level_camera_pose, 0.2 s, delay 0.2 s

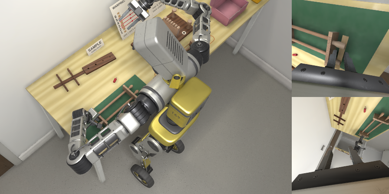R -32 1185 1033, -69 57 -44, 72 54 -44, 50. L -182 1517 621, 24 94 25, -65 34 -68, 24. Base. Camera 1557, 6 89 46, 100 -6 0
R492796508431557456572554456050 L454879405524594525435534432024 B500500500

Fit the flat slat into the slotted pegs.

L452873404524594525435534432024
